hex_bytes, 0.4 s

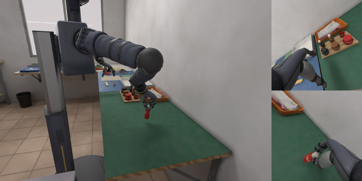R 94 403 838, 0 100 0, 89 0 46, 11, tips 15 34 124, 24 63 126, 6 57 124, -10 43 56, -22 42 51. L -255 320 1354, 0 100 0, -90 0 -43, 96, tips 15 11 123, 24 -101 126, 6 -104 126, -10 -40 66, -21 -39 59. Base. Camera 522, 1 33 95, 100 -3 0

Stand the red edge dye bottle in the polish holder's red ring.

9968767807EC7FD75AFFF80080080080080080080C818811800800800800800800800800800800800800000800800800800800800800800800800800800800800800800800800
